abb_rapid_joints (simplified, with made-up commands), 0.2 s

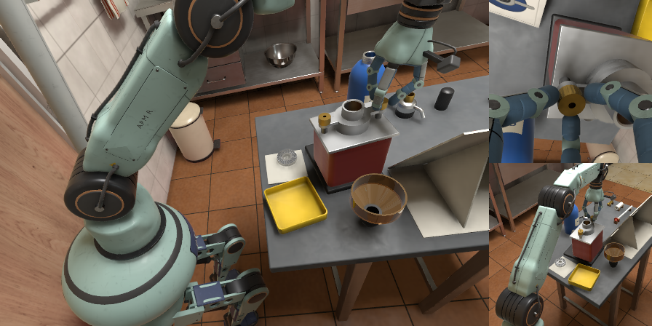R joints 12 34 52 3 93 -158, 548 -108 208, -18 5 -98, -82 55 18, 26, tips 0 -20 146, 20 11 147, -17 10 147. Torso joints 143. Base. Camera 150 -438 583, 15 66 -73, 89 -41 -20
MoveAbsJ [11.8,34.2,52.3,2.8,92.9,-158.3], v10, fine, tool0;
g_MoveTo 25.9;
Set_thumb [0.0,-20.3,145.8];
Set_index [20.0,11.5,147.4];
Set_middle [-16.5,10.2,146.6];
Set_torso [143.1];
Set_base [0.0,0.0,0.0];

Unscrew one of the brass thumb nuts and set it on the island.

MoveAbsJ [11.9,34.2,51.9,3.0,93.3,-131.0], v20, fine, tool0;
g_MoveTo 29.5;
Set_thumb [0.0,-21.7,145.8];
Set_index [22.2,13.0,147.5];
Set_middle [-18.5,11.2,146.6];
